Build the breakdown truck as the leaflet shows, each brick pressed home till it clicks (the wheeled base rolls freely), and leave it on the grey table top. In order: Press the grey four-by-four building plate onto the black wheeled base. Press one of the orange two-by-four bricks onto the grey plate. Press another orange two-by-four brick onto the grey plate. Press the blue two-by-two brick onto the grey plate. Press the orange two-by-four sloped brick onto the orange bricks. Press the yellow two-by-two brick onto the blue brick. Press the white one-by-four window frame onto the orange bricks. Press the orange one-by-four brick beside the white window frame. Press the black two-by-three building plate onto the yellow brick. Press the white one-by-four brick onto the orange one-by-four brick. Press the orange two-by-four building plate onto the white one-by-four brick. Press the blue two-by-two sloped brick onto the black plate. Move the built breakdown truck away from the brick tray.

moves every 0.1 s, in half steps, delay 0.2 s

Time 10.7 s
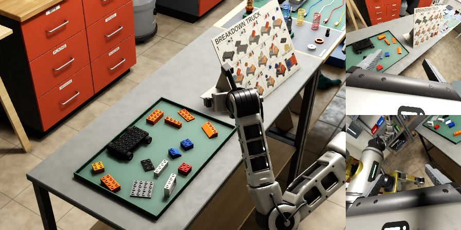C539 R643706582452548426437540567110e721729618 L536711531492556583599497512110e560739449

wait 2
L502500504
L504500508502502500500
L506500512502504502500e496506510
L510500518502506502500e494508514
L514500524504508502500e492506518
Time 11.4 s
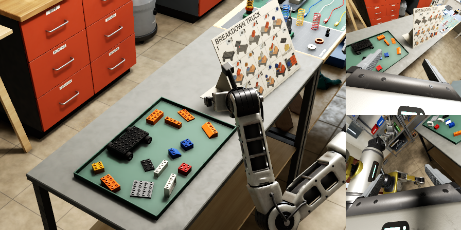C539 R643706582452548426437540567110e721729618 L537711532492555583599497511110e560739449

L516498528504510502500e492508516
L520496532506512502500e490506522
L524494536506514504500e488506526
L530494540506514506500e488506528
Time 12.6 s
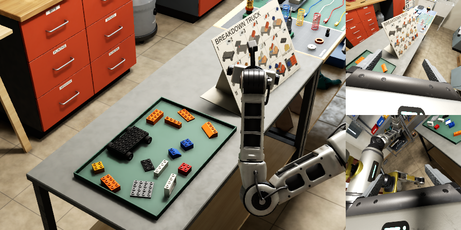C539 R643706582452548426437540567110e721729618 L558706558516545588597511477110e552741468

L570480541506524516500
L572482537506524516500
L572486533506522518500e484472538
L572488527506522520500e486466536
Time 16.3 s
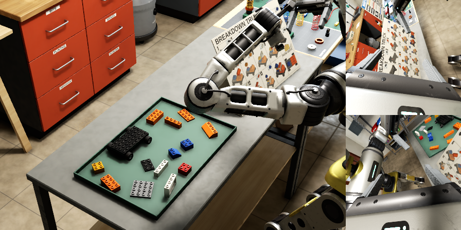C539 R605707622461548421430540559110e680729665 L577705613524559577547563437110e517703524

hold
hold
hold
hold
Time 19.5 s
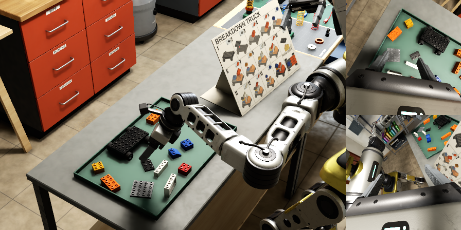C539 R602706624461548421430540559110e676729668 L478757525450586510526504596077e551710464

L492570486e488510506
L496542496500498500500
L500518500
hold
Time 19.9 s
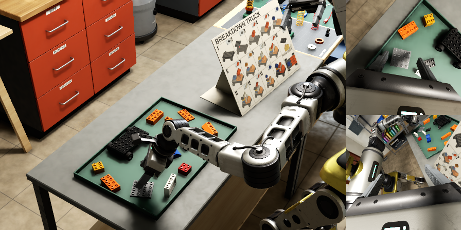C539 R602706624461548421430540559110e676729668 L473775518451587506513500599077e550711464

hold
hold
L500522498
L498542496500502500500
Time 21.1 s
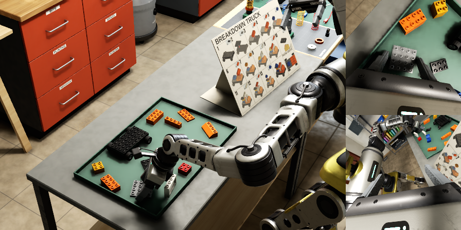C539 R602706624461548421430540559110e677729668 L473785517451587506513500599074e547711466

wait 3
L496476514500492500500
L492454532500482500500
L487452560500466500500
L481460580500452500500
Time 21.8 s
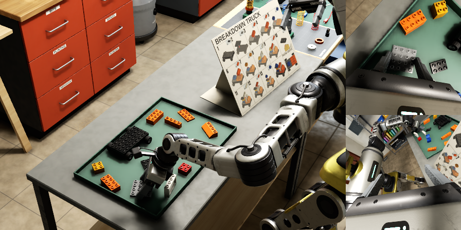C539 R602706624461548421430540559110e676729668 L473783518451587505511500599063e547711466

L479466592500444500500
L481474596500442500500
L481480598498442500500
L481486598498442500500
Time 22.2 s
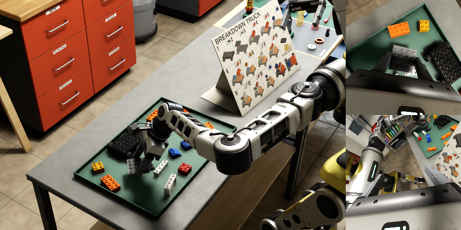C539 R602706624461548421430540559110e676729668 L469774534452587489478500598063e532712479

L483492600500442500500
L485496596500444502500e462498642
L489508580500454502500
L491516560500466502500
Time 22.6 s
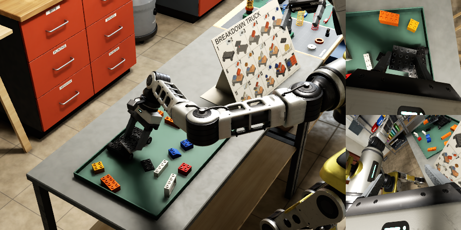C539 R602706624461548421430540559110e676729668 L465771556462587469438501578063e517713508

L496520530502482500500
L498516508
L498510500
hold
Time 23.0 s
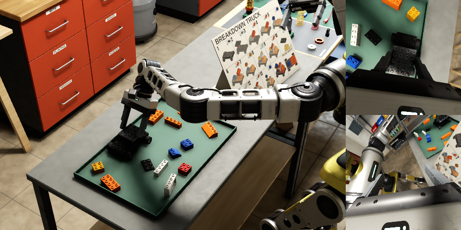C539 R602706624461548421430540559110e676729669 L463774569471587460419500559063e514715529

L500504500
hold
hold
hold
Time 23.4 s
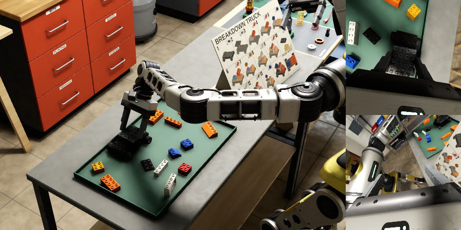C539 R602706624461548421430540559110e676729668 L463775569471587460420500559063e514715529

hold
L506500508
L514502516500498500500
L514502516
L508502512
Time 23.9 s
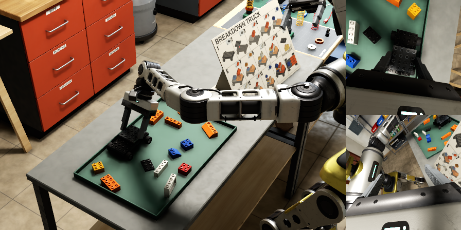C539 R602706624461548421430540559110e676729669 L464775570471587460420500559063e514715529

L504502506
L502504502
L500506500
L500506500
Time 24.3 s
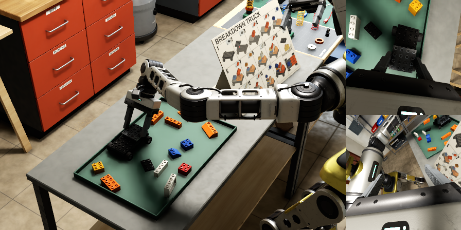C539 R602706624461548421430540559110e676729668 L466776572471587460419500559063e514716531

L500510498
L502514498500500498500
L502516496
hold
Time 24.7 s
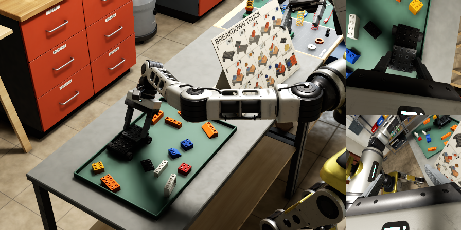C539 R603706624461548421430540559110e676729669 L466777572471587460419500559063e514716531

hold
hold
L500512496
L500508498
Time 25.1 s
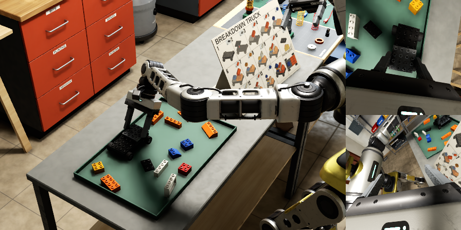C539 R603706624461548421430540559110e676729668 L466777572471587460419500559063e514716531

L500504498
L500500498500500500511
hold
hold
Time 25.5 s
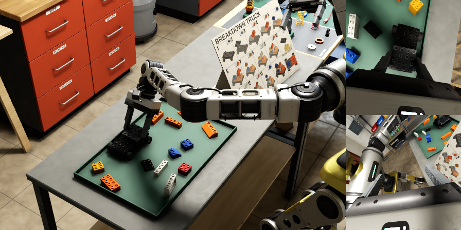C539 R602707624461548421430540559110e676729668 L466777572471587460419500559065e514716531

hold
L500496500
L500484500
L500472500
L498480500
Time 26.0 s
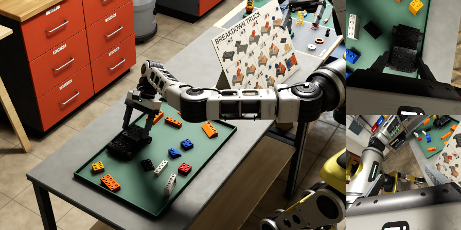C539 R602706624461548421430540559110e676729669 L466776572471587460419500559074e514716531

L498494498
L498500498
L500498500500500500460
L500500500500500500460
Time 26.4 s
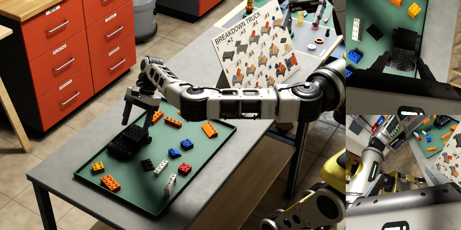C539 R602706624461548421430540559110e676729669 L466773572471587460419500559074e514714530

L500502500500500500466
hold
hold
hold
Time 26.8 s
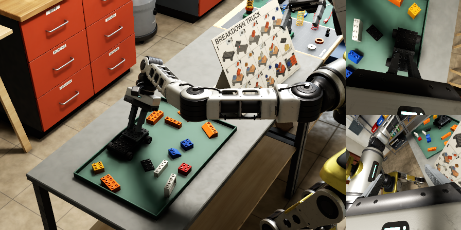C539 R602706624461548421430540559110e676729669 L466773572471587460419500559022e514714530

L500502500
L500508500
L500514500
L500520498500500498500
L502526496
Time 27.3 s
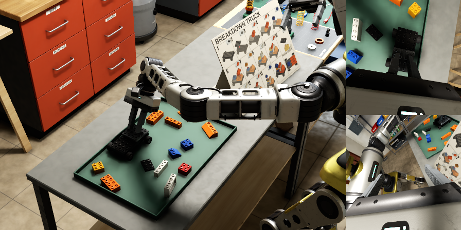C539 R602706624461548421430540559110e676729668 L466774572471587460419500559022e514715530

L504532496500502496500
L504540492
L502548488498500494500
L502550486
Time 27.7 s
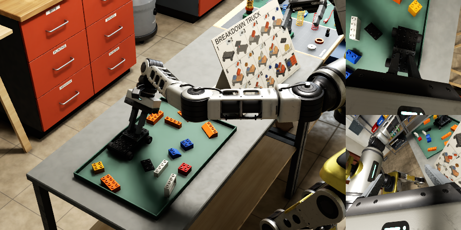C539 R603706624461548421429540559110e676729668 L466775572470587461419500559022e514716531

L504552488
hold
hold
hold
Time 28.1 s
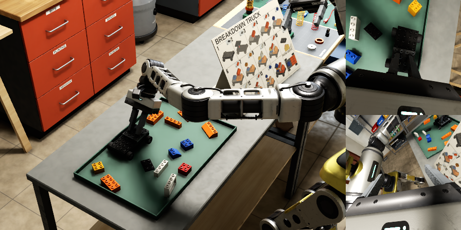C539 R603706624461548421429540559110e677729668 L466776572470587460420499560022e514716531

L502552486
L504554486500500490500
L504556486
hold
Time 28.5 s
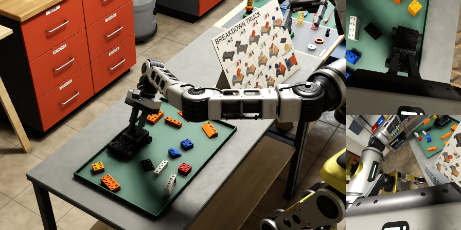C539 R603706624461548421429540559110e676729668 L466776572470586460420499560022e514716531

hold
L502536490500498494500
L500516494500498496500
L498494496500498498500
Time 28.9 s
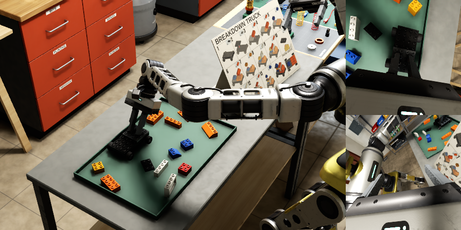C539 R603706624461548421429540559110e676729668 L466776572470587460420500560022e514716531

L498476500502500500500
L502466510502514502500
L510472520500530500500
L512482530500542500500
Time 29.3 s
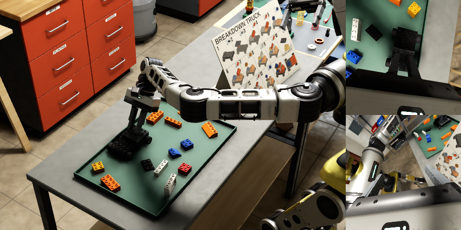C539 R602706624462548421430540559110e676729669 L466772572470587460420500561022e514715530

L514492538500550500508
L516496540500554500500
L518500540500556500515
L518502540500556500500e500492480
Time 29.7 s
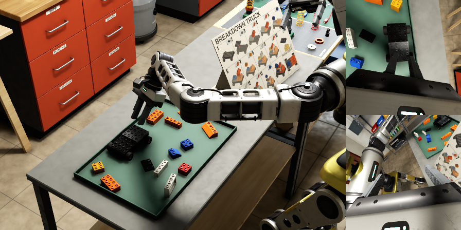C539 R602706624461548421430540559110e676729669 L469769579458587472445500584030e514713527

L518504542500556500514
L518504542500556502500
L520506542500554502515
L522508540500554500500
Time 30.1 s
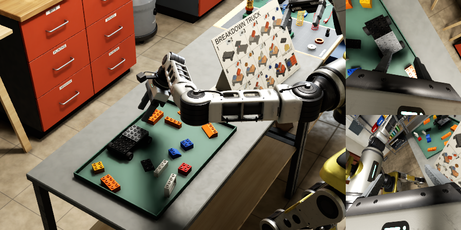C539 R602706624461548421430540559110e676729668 L473769588450586492485500599059e514712523

L522510540500556500504
L522514540502554500500
L522518538502550500500
L518526530500540500500
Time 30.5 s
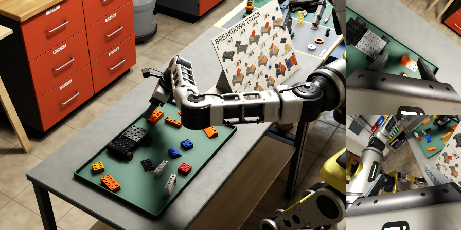C539 R602706624461548421430540559110e676729668 L477771597450586513527501596078e515713520

L512532520500528500500
L506524510500514500500
L502512504
L500504502
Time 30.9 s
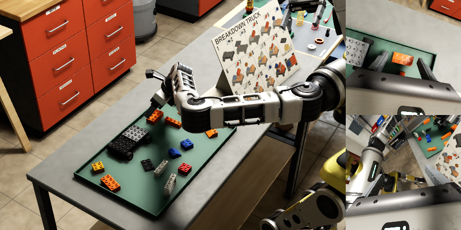C539 R602706624461548421430540559110e676729668 L481777603456586526551500586078e515715518

L500502500500500500500
hold
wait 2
L500520500500502500500e500500500
L500536500502504498500e500506502
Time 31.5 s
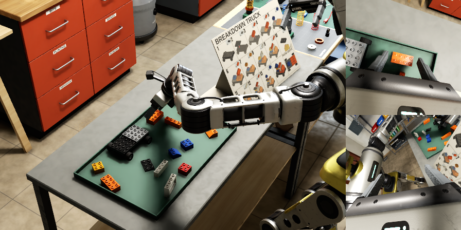C539 R602706624461548421430540559110e676729668 L481777603456586526552500585078e515715519

L500534500e500508502
L500524500500502500500
L500512500
L500504500
